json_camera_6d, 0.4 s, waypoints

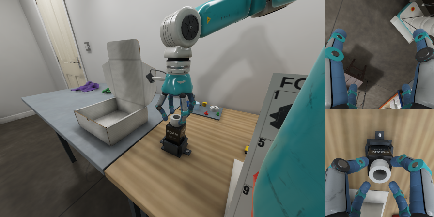R 41 21 333, 2 89 45, 96 -14 23, 52, tips 0 -33 123, 33 0 123, 0 33 123, -33 0 123. L -430 -22 -155, 0 90 43, 70 -31 64, 126, tips 0 73 123, 73 0 123, 0 -73 123, -73 0 123. Base. Head -46 26. Camera 292, 0 -90 -43
{"right": {"position": [0.041, 0.021, 0.333], "rotation": [-0.272, -0.431, 0.860, 0.962, -0.142, 0.233], "gripper": 0.052, "thumb": [0.000, -0.033, 0.123], "index": [0.033, 0.000, 0.123], "middle": [0.000, 0.033, 0.123], "ring": [-0.033, 0.000, 0.123]}, "left": {"position": [-0.430, -0.022, -0.155], "rotation": [-0.715, -0.302, 0.630, 0.699, -0.311, 0.644], "gripper": 0.126, "thumb": [0.000, 0.073, 0.123], "index": [0.073, 0.000, 0.123], "middle": [0.000, -0.073, 0.123], "ring": [-0.073, 0.000, 0.123]}, "base": [0.000, 0.000, 0.000], "head": [-0.798, 0.447]}

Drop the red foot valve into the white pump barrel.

{"right": {"position": [0.042, -0.011, 0.319], "rotation": [-0.272, -0.431, 0.860, 0.962, -0.142, 0.233], "gripper": 0.052, "thumb": [0.000, -0.033, 0.123], "index": [0.033, 0.000, 0.123], "middle": [0.000, 0.033, 0.123], "ring": [-0.033, 0.000, 0.123]}, "left": {"position": [-0.430, -0.022, -0.154], "rotation": [-0.715, -0.302, 0.630, 0.699, -0.311, 0.644], "gripper": 0.126, "thumb": [0.000, 0.073, 0.123], "index": [0.073, 0.000, 0.123], "middle": [0.000, -0.073, 0.123], "ring": [-0.073, 0.000, 0.123]}, "base": [0.000, 0.000, 0.000], "head": [-0.797, 0.448]}
